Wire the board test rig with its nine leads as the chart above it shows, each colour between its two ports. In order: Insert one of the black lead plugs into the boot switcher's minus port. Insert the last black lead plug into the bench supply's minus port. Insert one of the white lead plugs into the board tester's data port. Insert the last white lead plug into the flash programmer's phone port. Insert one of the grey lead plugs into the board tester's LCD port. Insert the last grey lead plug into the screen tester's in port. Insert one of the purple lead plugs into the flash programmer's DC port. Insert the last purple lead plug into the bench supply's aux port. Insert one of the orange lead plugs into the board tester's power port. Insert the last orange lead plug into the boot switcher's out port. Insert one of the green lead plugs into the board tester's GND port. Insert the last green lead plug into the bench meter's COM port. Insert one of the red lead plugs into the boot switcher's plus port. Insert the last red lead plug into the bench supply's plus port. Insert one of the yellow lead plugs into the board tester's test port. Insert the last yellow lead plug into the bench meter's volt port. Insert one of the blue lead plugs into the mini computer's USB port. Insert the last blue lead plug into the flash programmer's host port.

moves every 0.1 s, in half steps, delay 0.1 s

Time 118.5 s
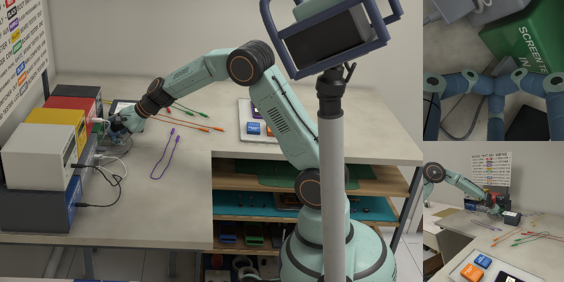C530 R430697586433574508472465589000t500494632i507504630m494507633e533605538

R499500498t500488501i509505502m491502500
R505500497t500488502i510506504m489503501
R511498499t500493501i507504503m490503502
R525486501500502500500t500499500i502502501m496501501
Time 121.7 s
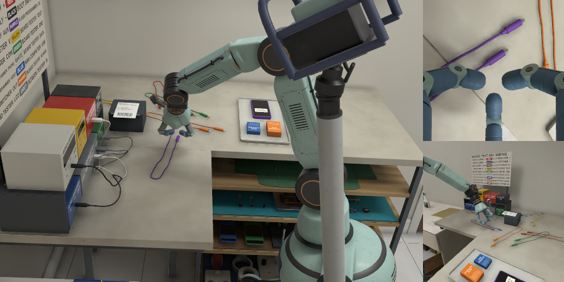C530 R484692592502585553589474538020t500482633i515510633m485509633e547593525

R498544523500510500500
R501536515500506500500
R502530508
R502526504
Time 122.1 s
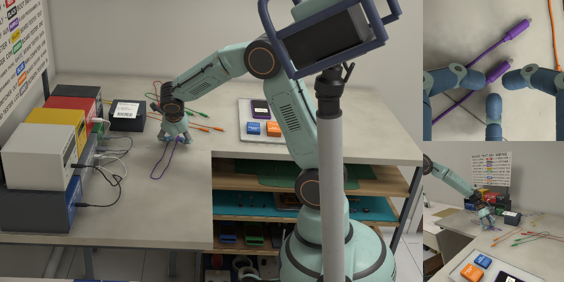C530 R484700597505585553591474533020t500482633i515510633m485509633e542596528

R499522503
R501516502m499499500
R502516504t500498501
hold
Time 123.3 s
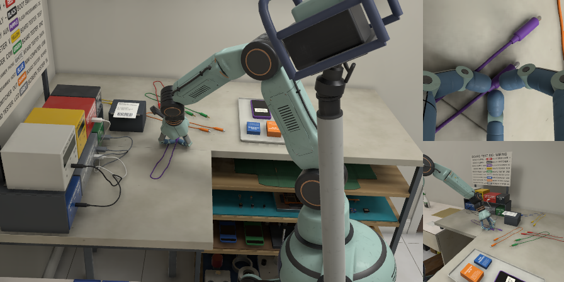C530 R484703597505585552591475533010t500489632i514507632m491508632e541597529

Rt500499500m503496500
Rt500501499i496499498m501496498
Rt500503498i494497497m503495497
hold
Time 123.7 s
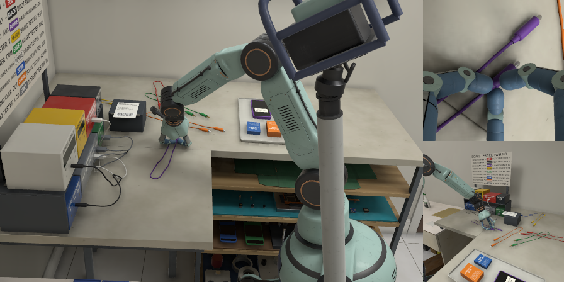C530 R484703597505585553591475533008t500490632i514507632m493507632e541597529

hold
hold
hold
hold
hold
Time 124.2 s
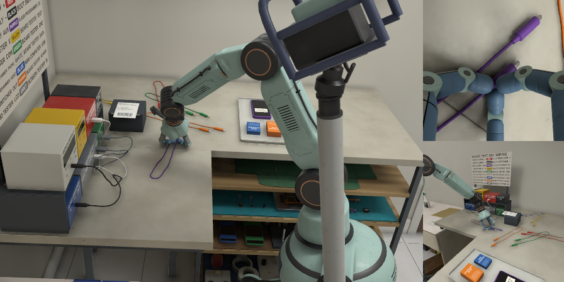C530 R484703597505585552591475533005t500491632i510505629m493507632e541597529

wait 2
R502512504
R502506504
R502500504
R502490504
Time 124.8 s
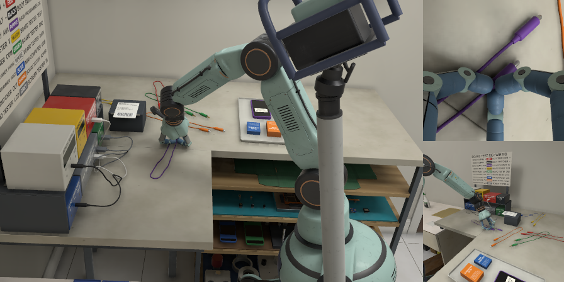C530 R484703597505585552591474533004t500491632i509505629m492506632e541597529

R501480502t500504498i498499500m505495496
R500468500t500505497i497499499m506495495
R500464500t500506497i496498499
R500462500t500506496i496498498m508494494
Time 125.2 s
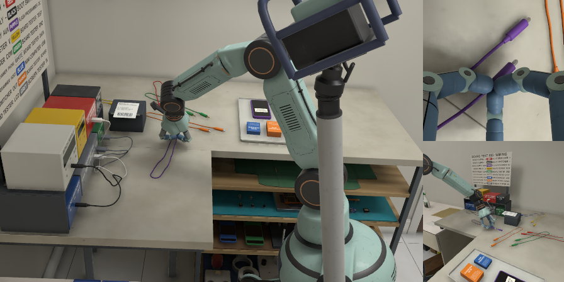C530 R484697597505585553591474533002t500491632i507504629m493507633e544595527

R500466500t500507496i496498498m508493493
R500480500
hold
hold
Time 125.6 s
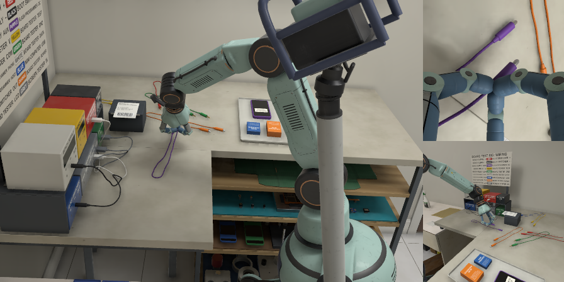C530 R484692597505585553591474533001t500492632i507504629m493507633e546594526

R500500500m509492493
R500496500
R499478498497496499500
R496460491496490500500
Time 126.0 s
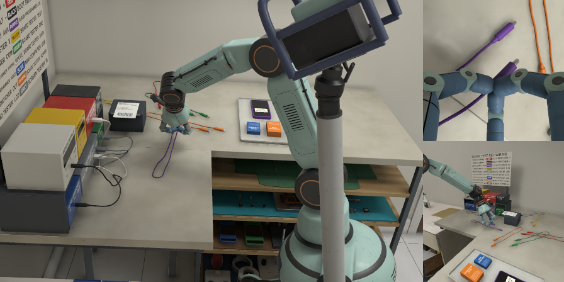C530 R484690597505585552590474534001t500492632i507504629m493507633e546593526

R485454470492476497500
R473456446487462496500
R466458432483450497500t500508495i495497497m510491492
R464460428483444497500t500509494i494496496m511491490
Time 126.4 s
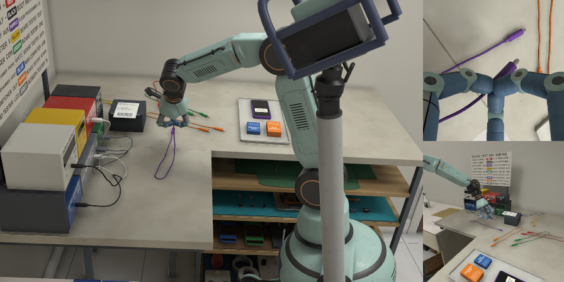C530 R479680587494589544577476559001t500492633i507504629m493507633e553589521

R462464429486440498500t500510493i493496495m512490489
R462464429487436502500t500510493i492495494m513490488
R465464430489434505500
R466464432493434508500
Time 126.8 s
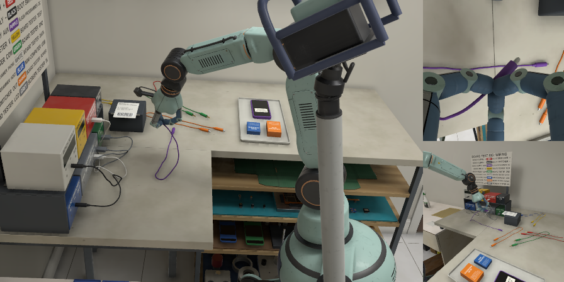C530 R470672571476593529541483589001t500492633i506504629m493507633e560586517

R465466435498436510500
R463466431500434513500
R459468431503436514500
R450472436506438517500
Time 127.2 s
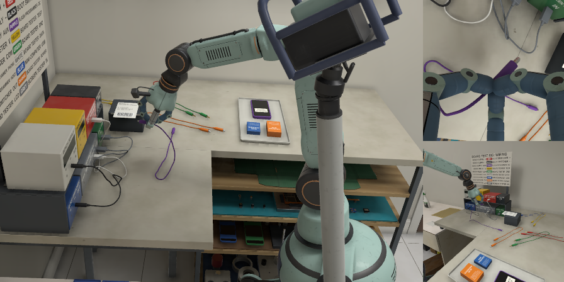C530 R461664555457589513496483599000t500493633i506504629m493507633e566585514

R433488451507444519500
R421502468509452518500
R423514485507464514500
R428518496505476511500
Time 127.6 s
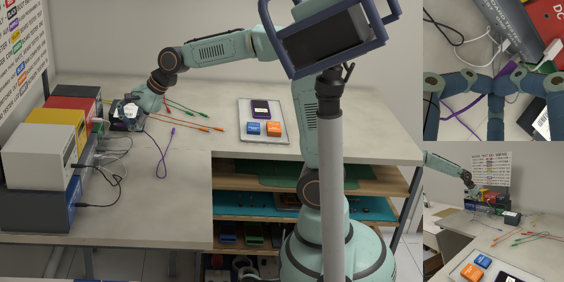C530 R446663547445583501464475590000t500493633i506504629m493507633e559587517

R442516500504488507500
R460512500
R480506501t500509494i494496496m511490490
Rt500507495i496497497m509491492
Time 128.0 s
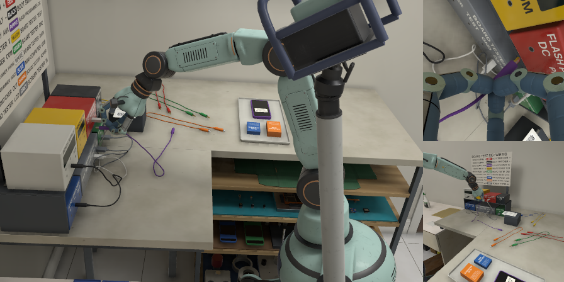C530 R436666547442582499460472587000t500493633i506504630m493507633e551590519

R500500500
Ri495497497
R499500498t500508494i495497496m510491491
R493498499498502501500i494497496
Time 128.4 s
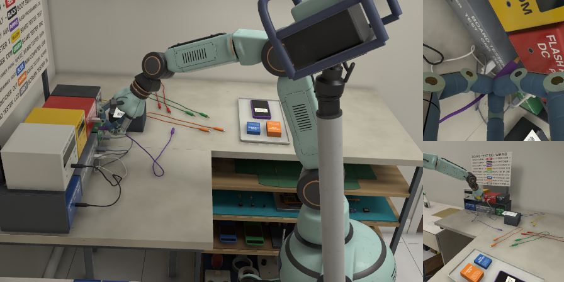C530 R436666547442582499460472587001t500492633i507504630m493507634e551590519

R486496498499506503500
R483496497499508503500
R483496497501508502500
R488500499
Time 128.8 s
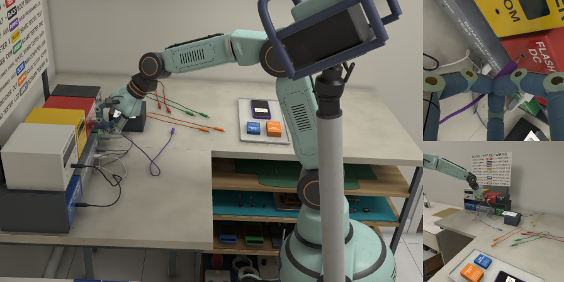C530 R433665547441581502465472590001t500492633i506504630m493507634e549591519

R494504501
R496504504
R496504504
R496502502
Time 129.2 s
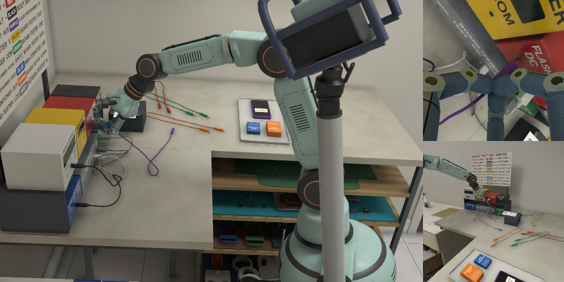C530 R431666547441581503466472590001t500492633i506504630m493507634e548591520

R496498500
R495498498
R493498499t500510493i493496494m512490489
Ri492495494m513489488
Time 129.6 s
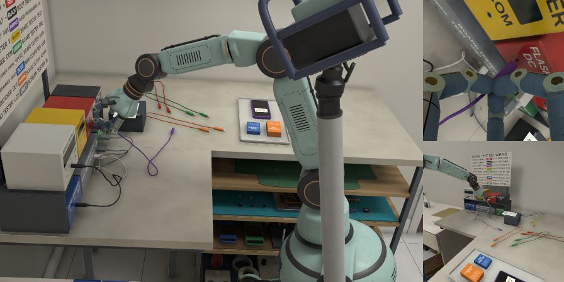C530 R431666547441581503466472590000t500492633i506504630m493507634e548591520

Rt500512491i490494492m515488486
hold
hold
R490500498t500516487i485491486m521485479
R486500498t500520483i481489480m524483472
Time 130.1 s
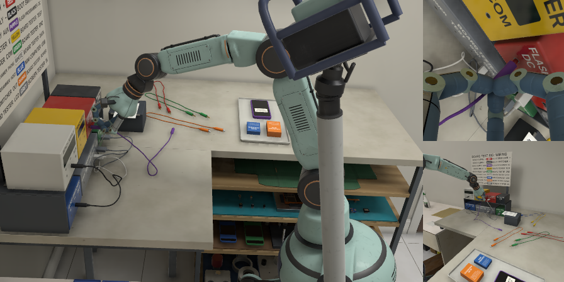C530 R431665547441581503466472590000t500492633i506504630m493507634e547592520

R484502499
R482500500m525483472
R478500500
R479502499i481488480
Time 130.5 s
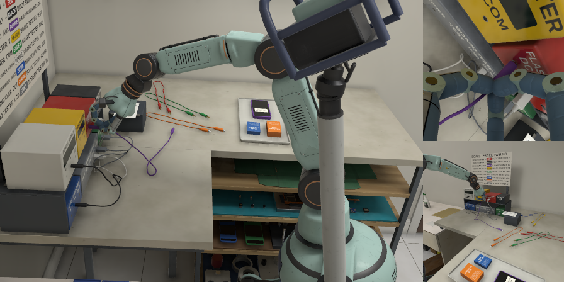C530 R429665547441581503466472590000t500493632i506504629m493507634e546592520

hold
hold
R491502500t500518485i483490483m523484475
R497502499t500507493i493495493m512490487
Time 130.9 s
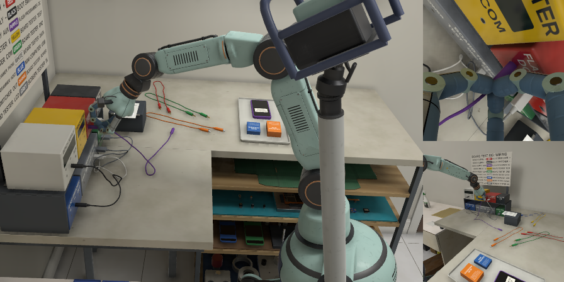C530 R429665547441581503465472590000t500493633i506504629m493507634e546592520

R500502500t500494499i505502501m497499497
Rt500489501i510505503m491502499
R504502498t500490501m490503500
R511498499i508505504m491503501
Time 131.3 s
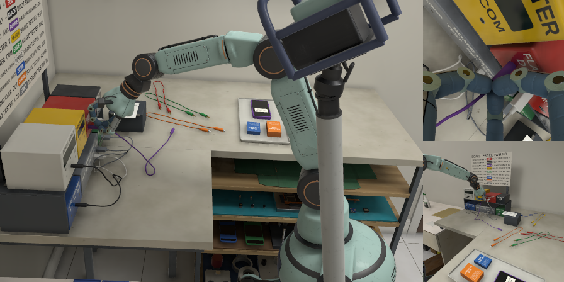C530 R429666547441581503466472590011t500485632i511506630m489507632e547592520

R522488500t500499500m497501501
R539478503497504499500i501501501
R561474514494518492500m501500500
R572478533491534487500
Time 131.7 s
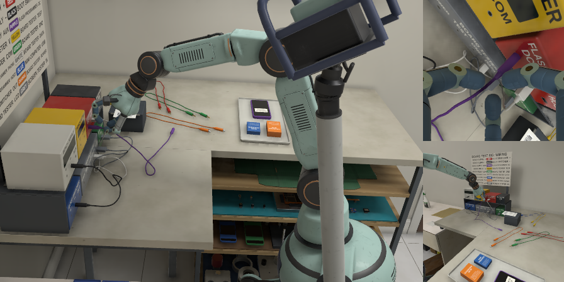C530 R436662548442581503468473591021t500482633i516509633m484509633e554589518

R569502557489548483500
R560526575488558481500
R553536583490564480500
R553536583494568483500
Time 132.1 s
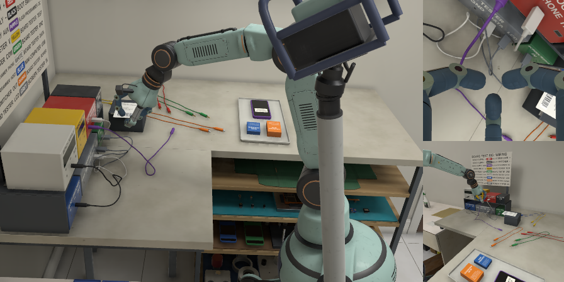C530 R451664561455588516502483599020t500482633i516509633m484509633e556588519

R551536580500570487500
R550536578504570489500
R549536580505570493500
R550538582509570496500
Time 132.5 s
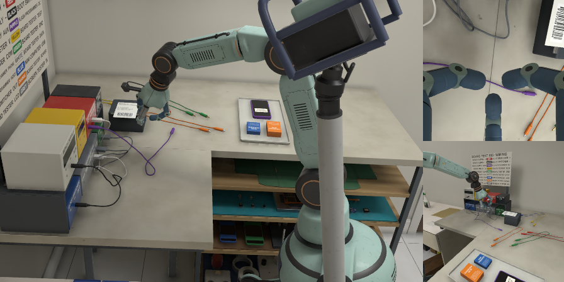C530 R463672579476591532549483585020t500482633i516509633m484509633e552590522

R553538583514568497500
R552540581517562498500
R545542572516552501500
R534542555514538502500
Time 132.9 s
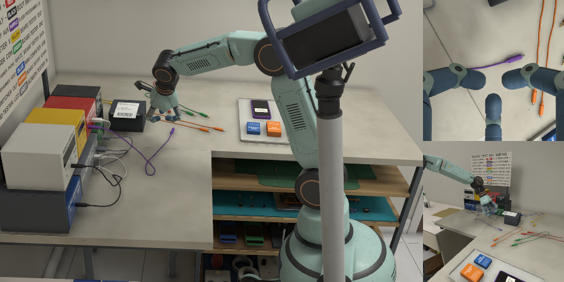C530 R474680597496588547582476551020t500482633i516509633m484509633e546593526

R520542530510524502500
R507536510505512502500
R501522502
R500508500502502499500
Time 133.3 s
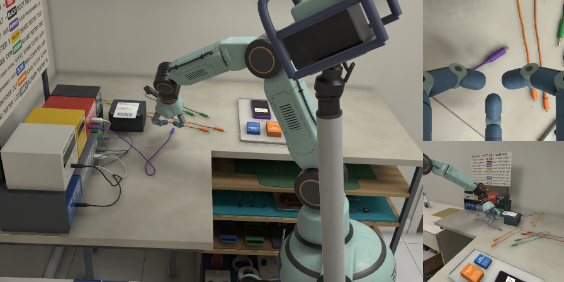C530 R478688603503585552590475536020t500482633i516509633m484509633e543596529

hold
hold
R500518513500504500500
R501538529500508500500
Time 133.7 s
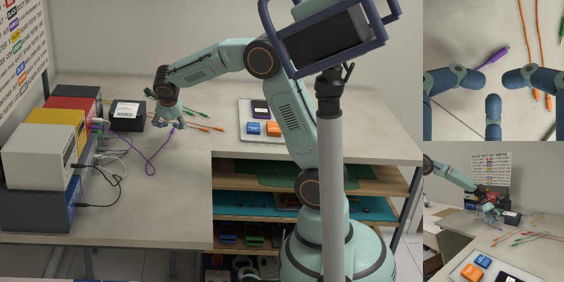C530 R478689603503585553590474535020t500482633i516509633m484509633e541597530

R499546534500508500500
R498544528500508500500
R502538517
R503530510
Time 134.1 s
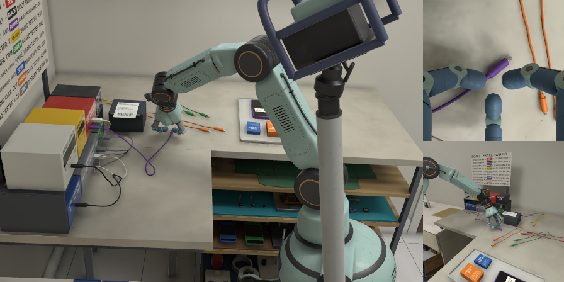C530 R478699609507585552592474530020t500482633i516509633m484509633e536602535

R501524506
R500522504
R501516502
Rm499499501
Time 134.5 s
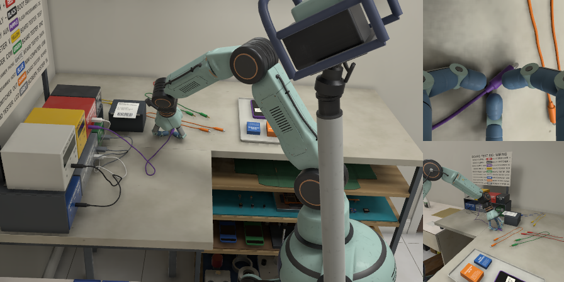C530 R478702610506585552592475530019t500483632i516509633m485510632e535603536

Rt500498501
hold
R501514502502500499500t500504501i495497499m502496501
Rm502497501
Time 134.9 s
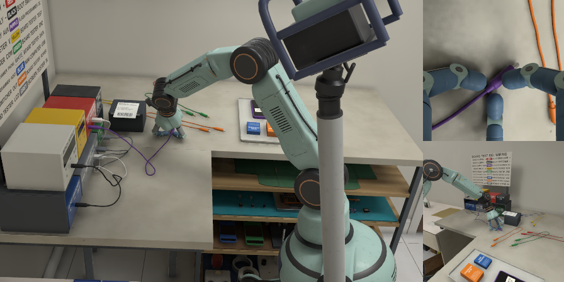C530 R478702610506585552592475529018t500484632i515509633m486510632e535603536

Ri495497500m502496501
Rt500504500i500500501m502496500
Rt500504500m503496500
Rt500504500i501501500
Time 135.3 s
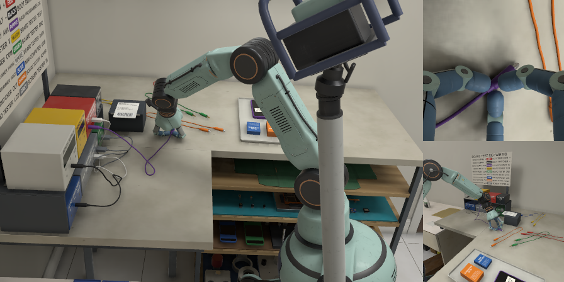C530 R479703610507585552592475529009t500490632i513507632m490508632e535603536

Rt500504501m502496501
Rt500500499i498499500m500497500
Rt500502498i495497498m502495497
hold
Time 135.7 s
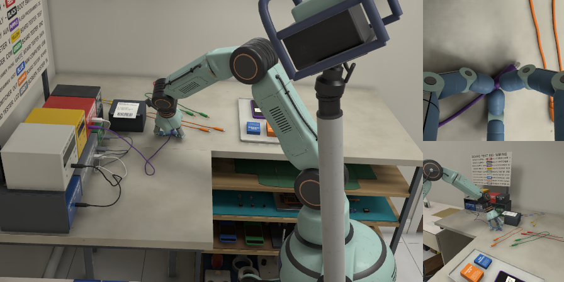C530 R479703610507585552592474529008t500491632i513507632m492508632e535603536

hold
Rm502496498
hold
hold
Ri498499500
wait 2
R499506503
R500500504
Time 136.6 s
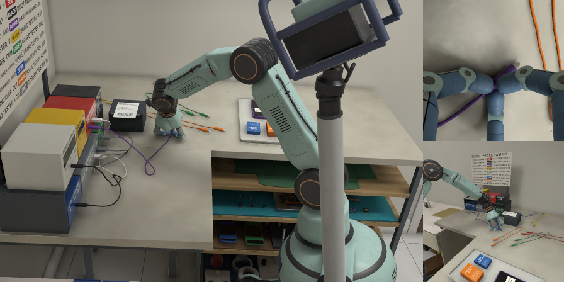C530 R479703610507585552592474529006t500491632i511506630m492508632e535603536

R499490503
R501478502t500503498m503496497
R500468500t500504497i498499500m505496496
R500464500t500505497m506495495
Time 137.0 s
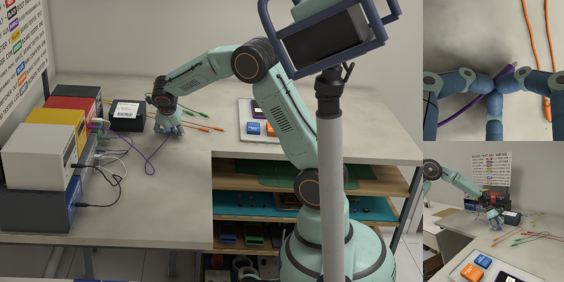C530 R479699611507585553592474529005t500491632i510506631m491507632e536601535

R500462500i497498499m507495495
R500464500t500505497i495497497
R499480498t500506496i494496496m508494494
Rt500507496
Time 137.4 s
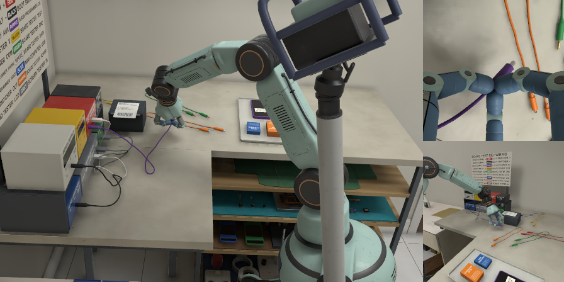C530 R479692610507585553592475529003t500491632i508505630m491507632e539599533

hold
hold
hold
R500476500i496497498m508493494
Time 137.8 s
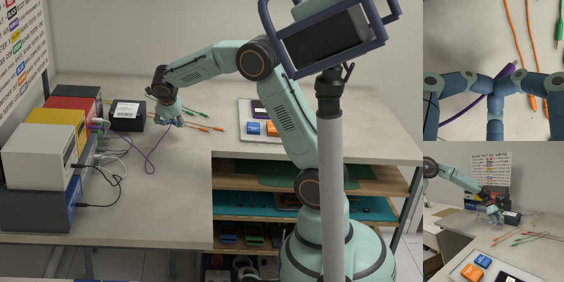C530 R479692610507585553592474529002t500492632i506504629m492507632e539600533

R500452500
R500428500497496499500
R501414497495490498500
R497412481493482499500
